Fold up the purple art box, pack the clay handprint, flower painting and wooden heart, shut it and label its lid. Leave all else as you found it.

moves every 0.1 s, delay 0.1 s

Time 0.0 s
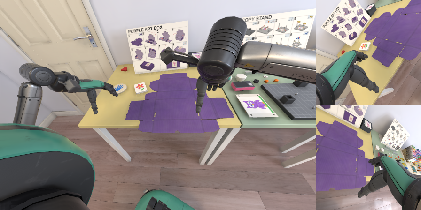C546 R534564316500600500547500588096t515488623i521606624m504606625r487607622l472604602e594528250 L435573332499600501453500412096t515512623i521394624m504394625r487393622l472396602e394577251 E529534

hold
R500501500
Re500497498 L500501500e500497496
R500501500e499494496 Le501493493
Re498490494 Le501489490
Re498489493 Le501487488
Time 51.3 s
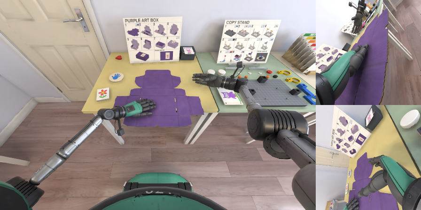C553 R562602379400500499500542591096t515488623i521606624m504606625r487607621l472604602e583567282 L474637336516593533414529458030t555396575i527356596m504346602r482355598l461379588e408589238 E500545

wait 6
L500500501506500500500
L500500502511500500500
L499499502513500500500
L499500503514500500500
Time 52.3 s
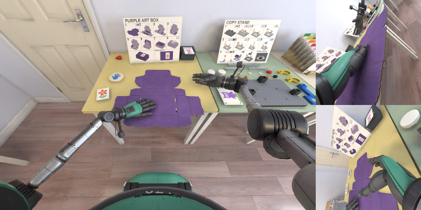C553 R562602379400500499500542591096t515488623i521606624m504606625r487607621l472604602e583567282 L474636337516588544414535462029t555396574i527356596m504346602r482355598l460379588e407590235 E500545

L499501504514500500500
L499501503514500500500
L500501503514500501500
L500502503514500501500
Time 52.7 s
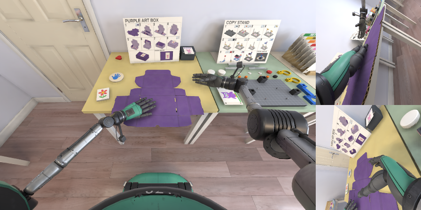C553 R562602379400500499500542591096t515488623i521606624m504606625r487607621l472604602e583567282 L474635339517578561414542470029t554395573i527356596m504346602r482355598l460379588e406589233 E500545

L499502504514500501500
R496500500 L499502504513499501500t502502502
R478501500 L499502503509499501500
R458501500 L499502502t502502503
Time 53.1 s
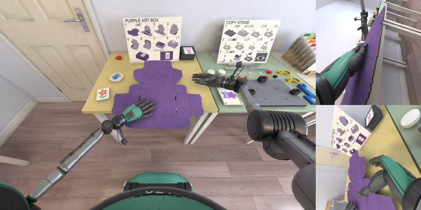C553 R559602379400501499500542591096t515488623i521606624m504606625r487607621l472604602e582570280 L474635340516566573414546478029t555395573i527356596m504346602r482355598l460379588e411593228 E500545

R447501500 Lt501502503
R446501500 L499501501t501502502
R446502500 Lt501502502
R450501499 L500501501499499500500
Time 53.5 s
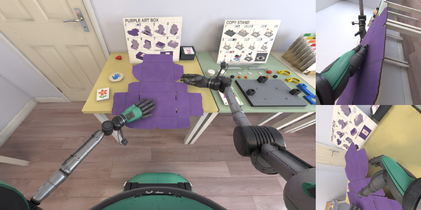C553 R536603379400501499499542591096t515488623i521606624m504606625r487607621l472604602e573580274 L474635340516566573414546478030t555396574i527356596m504346602r482355598l460379588e411593228 E500545

R468500500 L502501498495498499500t501501502
R488500500 L504502494490496497500e480487512
L507501492488494496500e490493505
L508500492487493495500t500499499e513508489
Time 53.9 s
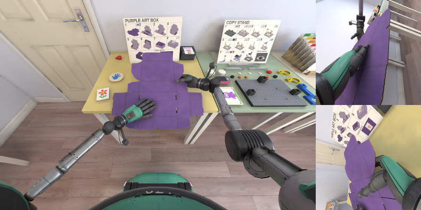C553 R528603379400500499500542591096t515488623i521606624m504606625r487607621l472604602e570582273 L475636338515573566417546468031t556397576i527356596m504346602r482355598l460379588e407590230 E500545

L507500491485492494500e530518479
L504501491484491495500t499499498
Ri501500500 L504501491484491495500
L505502491484492495500
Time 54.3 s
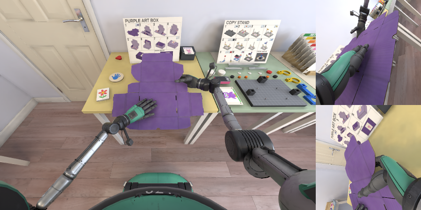C553 R528603379400500499499542591096t515488623i521606624m504606625r487607621l472604602e570582273 L478637334515585551426543449030t555396574i527356596m505345600r482355598l460379588e419597223 E500545

L505503492484492495500m499502502l500501501
L505503492484492495500l500498497
L505504491484492495500m498504504r500501501
L506505491483492495500m498503504
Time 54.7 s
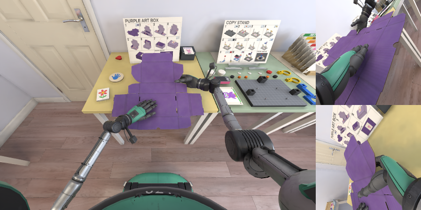C553 R528604379400500499499542591096t515488623i521606624m504606625r487607621l472604602e570582273 L481637330518592534436537433031t555396574i527356596m506344598r482352594l460379587e428599220 E500545

L504506492485493496500m497503504r500503503l500498497e513503500
Ri500499500 L502507495i500501501r500504505l500499498e505502502
Ri500498500 Lm496505507l500499498
Ri500497501 Lm496506508r500505506l500500498
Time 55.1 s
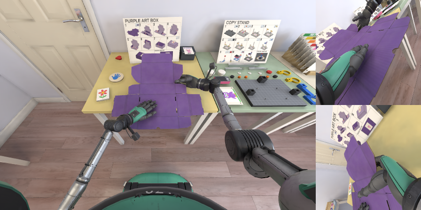C553 R528603379400500499499542591096t515488623i521606624m504606625r487607621l472604602e570582273 L482637328520594526442533426032t555396574i527356596m506342597r482351592l460377585e431600219 E500545

Ri500495502 Lm496507509r500506507l500500499
Ri500492503 Lm496507508r500507508l500500498
Ri500494502 Lm496507508l500500498
Ri501495501 Li500501501m496507508l500500497
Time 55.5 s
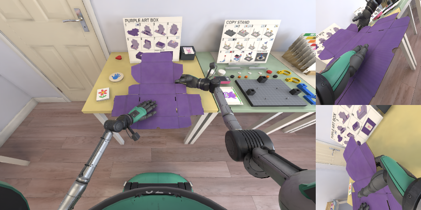C553 R528603379400500499499542591096t515488623i520601626m504606625r487607621l472604602e570582273 L482637328521594526442533426031t555396574i527357596m505343598r482352593l460377585e431600219 E500545

Lm496508509r500507508l499499496
Lm495509510l500500498
Ri500496501 Li500501502m495510510l499500500
Ri500495502 L499509499m495510511r501507509l500499500
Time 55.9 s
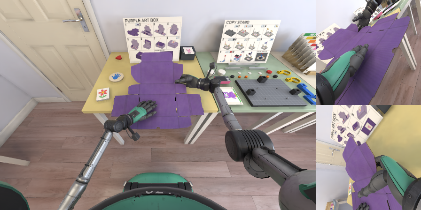C553 R528603379400500499499542591096t515488623i521600625m504606625r487607621l472604602e570582273 L483637328521594526442533426031t555396574i527357597m505344599r482352594l460376582e431600219 E500545

Ri500494502 Li500500501m496511512r501508509l500500502
Ri501496501 Lm496511512r501509510l501501503
Ri501498500 Li501500500m496512512r501509510l501502502
Ri501501499 Lr501509510
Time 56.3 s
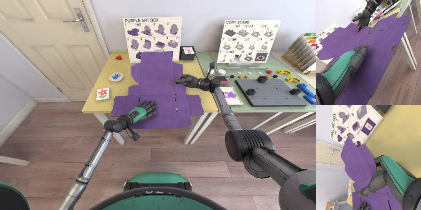C553 R528603379400500499499542591096t515488623i521597626m504606625r487607621l472604602e570582273 L483637328521594526442534426030t555396574i527357597m505345600r482354596l460377585e431600219 E500545

Lm496512512r502509510
Ri501499500 Lm496512511r502509509l500501501
Ri501497501 L499509498l500499499
Ri501496502 Li500499498l499498498
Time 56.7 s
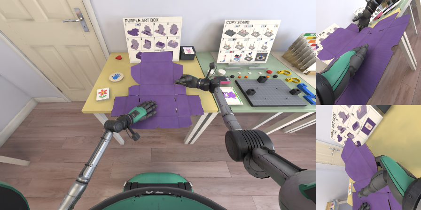C553 R528603379400500499499543591096t515488623i521599626m504606625r487607621l472604602e570582273 L483637328521594526442534426029t555396574i527357598m504347602r482356598l461380589e431600219 E500545

Ri501495502 Li500498497m496511511
Ri501498500 L499509498i500499498m496512511l499498497
Ri501499500 L499509498l500498497
Ri501502499 L499509498i499498497m496510510r502506506
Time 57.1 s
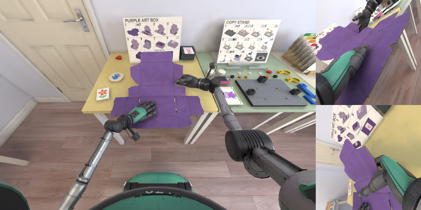C553 R528603379400500499499542591096t515488623i521597627m504606625r487607621l472604602e570582273 L483638328521594526442533426028t555396574i527358599m504348603r482357599l460378586e431600219 E500545

L499509498m496511510r503506506
Lm497510510r503505505
R501491497504496500500i500499500 L499509498i500498496m497510509
R503478493509491500500i500498501 L499510498i500498496m497509509
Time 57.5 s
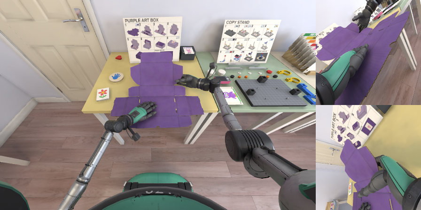C553 R528602378400500497498541591096t515488623i521600626m504606625r487607621l472604602e570582273 L483638328521594526442534426029t555396574i527357598m504347603r482357599l461378587e431600219 E500545

R505473488512486499500i500497501 Li500498495r503504505
R505478483512485498500 Li500497494r503504505
R506485480512485497500i501498500 L499509498i500496493
R505488478513485496500 L499509498i500500501r503504504
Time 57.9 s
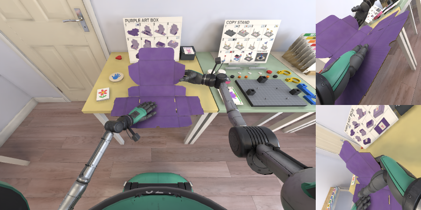C553 R530593371403504478479525594096t515488623i521599626m504606625r487607621l472604602e573579275 L483639328521594526442534426031t555396574i527354593m504346601r482355598l461378587e431600219 E500545

R505491477513486496500 Li500502504
R504495476514487495500i500496501 L499509499i500503505
R503499474515489494500i500494502e511505489 L499510499r503506506
R503501472515490493500i500493502e512510483 Li500501501
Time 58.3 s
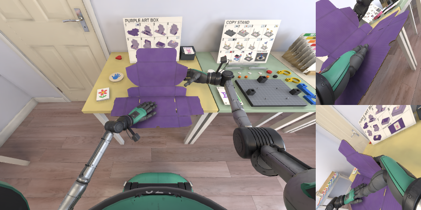C553 R533591360409518463464508593096t515488623i521600626m504606625r487607621l472604602e577580273 L482639328521594527442534426031t555396574i527355596m505346601r483355597l461378587e431600219 E500545

R502504469515492492500i500494501e511514478 Lm497512512r502506506
R500506468516494492500i500497500e511517473 L500510498i500501501
R498507466515495490500e512517468 Li500502502
R497509462514496488500i499500500
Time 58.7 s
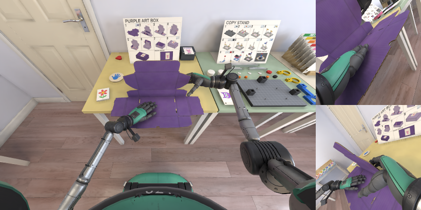C553 R533594347416538461455493589096t515488623i522597626m504606625r487607621l472604602e582587262 L483639328521594527443534426030t555396574i527356596m504346601r482355597l461378586e431600219 E500545

R495511459512498488500i499499500 L499510498r502506507l499499498
R492515457510500488500i499498501 Lm496513513l499498497
R492518462507501489500i500497501 Ll499498498
R494519471505500492500i500496501 Li500502502l500499498
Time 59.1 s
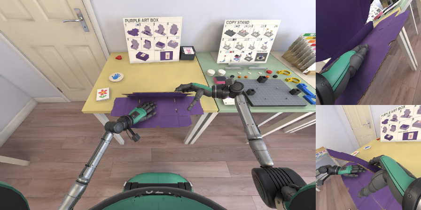C553 R531600330425558468453487587096t515488623i520597626m504606625r487608621l472604602e587593243 L482639328521594527443535426030t555396574i527356596m504346601r482355597l460378586e431600219 E500545

R497519480502500495500i500501500 L499511499l500500499
R499518485501500497500i500508498 Li500502503
R499514490i501510498r500495502 L499511498i500503503
Rr500492503 Li500502503m497514513l500499500
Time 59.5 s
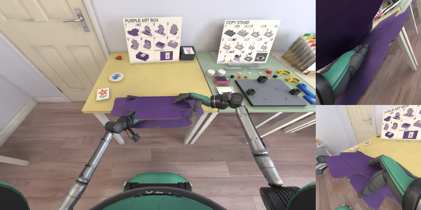C553 R531607323428563471453486587096t515488623i521602625m504606625r488614619l472605602e588594235 L482639328522594527443535426030t555396574i527356596m504346601r482355597l460378586e431600219 E500545

R498504499r500490504 Lr502507507
Ri500501500r500488504
Rr500487504 Ll500500499
Rr500486504 Ll500499498
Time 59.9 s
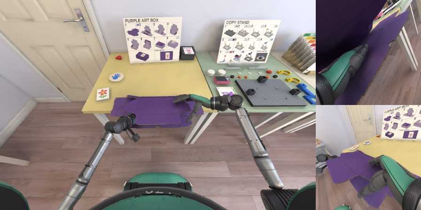C553 R531607323428563472453486587096t515488623i521605624m504606625r488613620l472605602e588594235 L482639328522594528443535426030t555396574i527356597m504346602r482355598l460377585e431600219 E500545

Rr500486504
Rr499485504 Ll500499498
Li500501501
Rr498486504 Lm497514513
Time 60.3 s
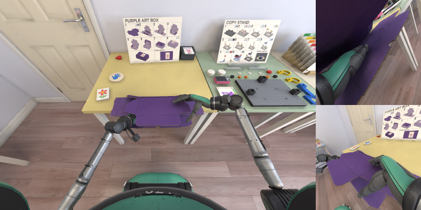C553 R530607323428563471453486587096t515488623i521605624m504606625r489608621l472604602e588594235 L483639328522594528443535426030t555396574i527356597m504346602r482355598l461378587e431600219 E500545

Rr498487504
Rr498487503 Li499502502l499499498
Ll499498497
Lr502506506
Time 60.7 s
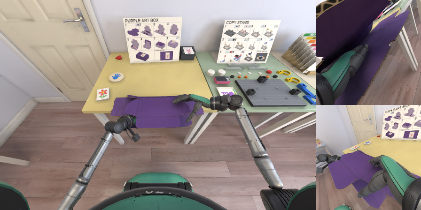C553 R530607323428563471453486587096t515488623i521605624m504606625r488604622l472604602e588594235 L483639328522594528443535426030t555396574i527357597m504346602r482355598l460379588e431600219 E500545

Rr498491502 Li500502502
Rr498492502 Ll499498496
Rr498493502 Ll499498496
R500497505498500501500 Ll500498496
R501485516496499503500r497494501 Ll500498497
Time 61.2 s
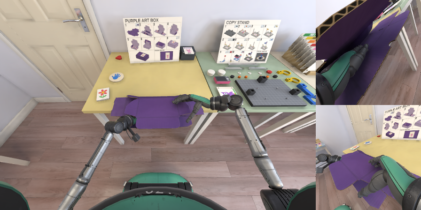C553 R530607323428563471453486587096t515488623i521605624m504606625r488604623l472604602e588594235 L483639328522594528443535426030t555396574i527357597m504346602r482355597l460378587e431600219 E500545

R503476529495499505500 Ll500500499
R505475538493499508500r498499500 Lm497514514
R506480542491499511500r499502500
R507486542489500513500r500504499 Ll500498498
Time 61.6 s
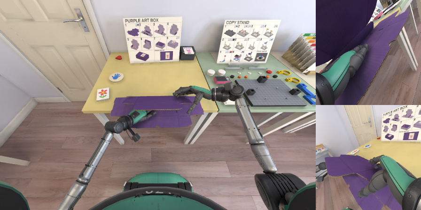C553 R531599332424556466452488587096t515488623i521605624m504606625r486599624l472604602e586592246 L483639328522594527443535426030t555396574i527357597m504346602r482356598l461379588e431600219 E500545

R506490541488501512500r500505499 Lm497514513l500498497
R505493538487503511500r500505499 Lm497513512r502505507l500498497
R507494534486504510500r501504499 Ll499497496
R511496529486505508500 Lm497514513l499499498
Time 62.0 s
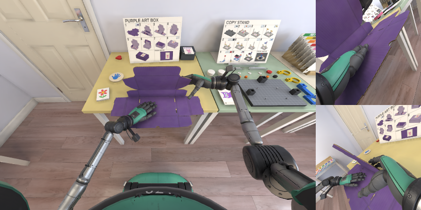C553 R534593350415532459455496589096t515488623i521606624m504606625r486605622l472604602e580584267 L483639328522594528443535426030t555396574i527357597m504346602r482355598l461379588e431600219 E500545

R520495522489504505500 Lm497515513r503508508l499499497
R537496511493503502500 Lr503509509l500500499
R551495502497502501500
R556495498 Lr502506506
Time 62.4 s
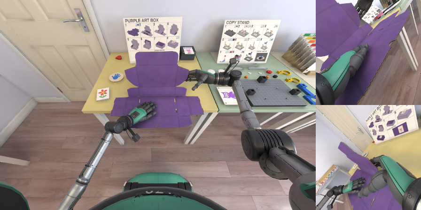C553 R545590357411521460460505591096t515488623i521606624m504606625r487606622l472604602e584577273 L483639328522594528443535426029t555396574i527357597m504347602r483356599l460379588e431600219 E500545

R547496498499500500500 Li500501502m497515513l500498497
R525498500499500500500 Lr502504504
R507500501 Lm497515514l500497496
hold
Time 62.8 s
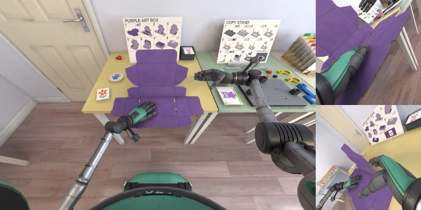C553 R561588356410520460460506592096t515488623i521606624m504606625r487606622l472604602e588572275 L482639328521594528443535426029t555396574i527357597m504347602r483355598l461379588e431600219 E500545

Li500502503l499497495
Lm497515514l499497495
Li499503504r501505505l499497495
R499501502 Li499505505l499498497
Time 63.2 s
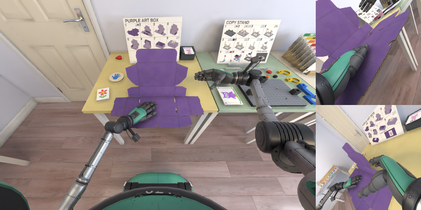C553 R561588356411520460460506592096t515488623i521606624m504606625r487606622l472604602e588572275 L483639328522594527443535426030t555396574i527357597m504347602r483355598l460378586e431600219 E500545

Li500501501
Li500504503l500499499
Li500501501l500498497
Li500501500
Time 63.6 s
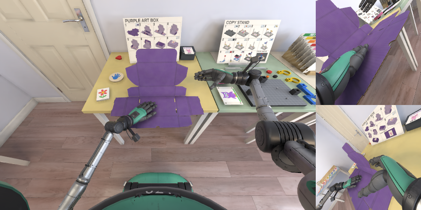C553 R561588357411520460460506592096t515488623i521606624m504606625r487606622l472604602e588572275 L483639328522594527443535426030t555396574i527356597m504347602r482355597l460377586e431600219 E500545

hold
Li500501501l500499498
Li500502502
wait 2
Li500501502m497515515l499499498
hold
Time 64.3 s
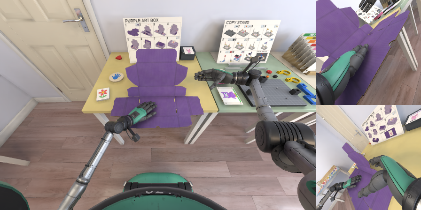C553 R561588356411520460460506592096t515488623i521606624m504606625r487606622l472604602e588572275 L482639328522594528443535426030t555396574i527357596m504346602r482355597l461379587e431600219 E500545

Ll499498497
Lm497514513
Lm497513513r502504505l500498496
Ll500498496
Li500502502l500498495
Lr501504505
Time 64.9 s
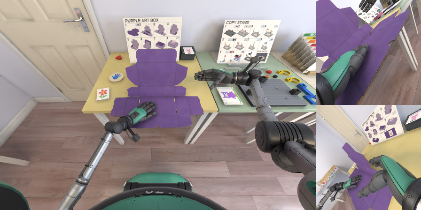C553 R561588356411520460460506592096t515488623i521606624m504606625r487606622l472604602e588572275 L482639328522594528443535426030t555396574i527356597m504346601r482355597l461378587e431600219 E500545

Lm497515514r501504504l500499497
Lr501503503l500500501
Lr501504504l500501503
Lm497514513r502505505
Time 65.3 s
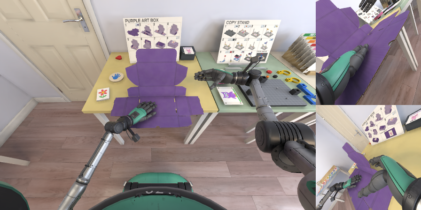C553 R561588356411520460460506592096t515488623i521606624m504606625r487606622l472604602e588572275 L482639328522594528443535426030t555396574i527356596m504346602r482355597l460376584e431600219 E500545

Ll500500501
Lm498515513
Lm498516514
Ll500499499
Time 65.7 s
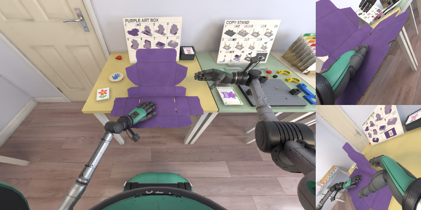C553 R561588356411520460460506592096t515488623i521606624m504606625r487606622l472604602e588572275 L482639328522594528443535426030t555396574i527356597m504346601r482355597l460377585e431600219 E500545

Ll500499498
hold
hold
Li500502503l500499499
hold
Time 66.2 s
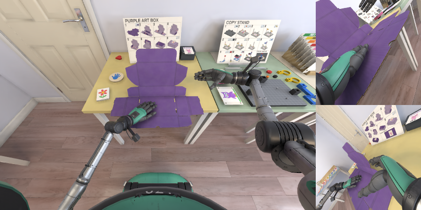C553 R561588356411520460460506592096t515488623i521606624m504606625r487606622l472604602e588572275 L482639328522594528443535426030t555396574i527357597m504347601r482355597l461378586e431600219 E500545

Lm498516515
Li500501501l499499498
Li500502502
Lr501504505
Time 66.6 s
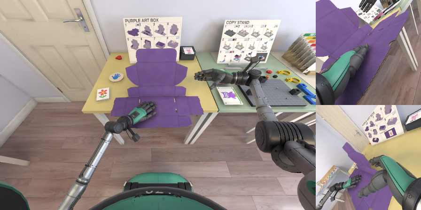C553 R561588356411520460460506592096t515488623i521606624m504606625r487606622l472604602e588572275 L482639328522594528443535426030t555396574i527356597m504346602r482355597l460377585e431600219 E500545

Li500501501l500499499
Li500502502
hold
Lr501504504l500498498
